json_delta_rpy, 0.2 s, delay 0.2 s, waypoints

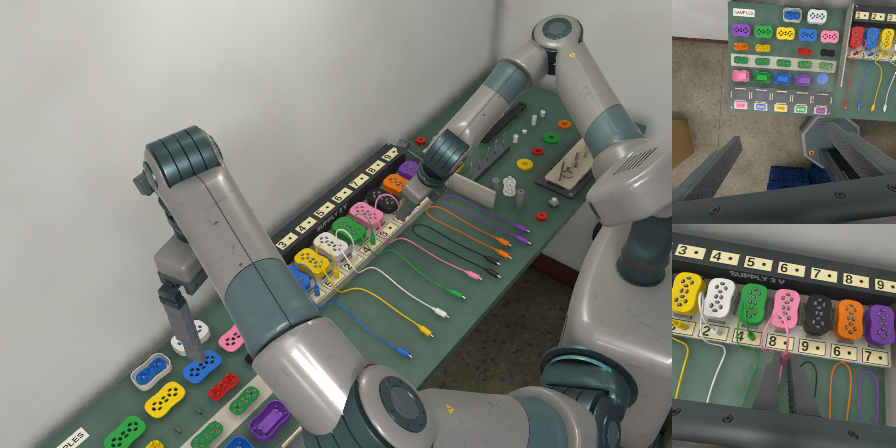R 569 -290 104, 41 -9 -91, -20 -98 1, 11. L 523 379 522, 0 0 -100, 0 -100 0, 128. Base. Camera 68 801 1264, 38 -60 -70, -88 -48 -7

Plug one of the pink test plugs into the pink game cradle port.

{"right": {"position": {"x": 32.1, "y": -9.4, "z": -38.0}, "rotation": {"roll": -3.6, "pitch": -19.1, "yaw": 0.1}, "grip": 0.00}, "left": {"position": {"x": -0.2, "y": 0.3, "z": -0.1}}, "base": {"forward": 0.6, "left": -0.2, "turn_left": 0.0}}
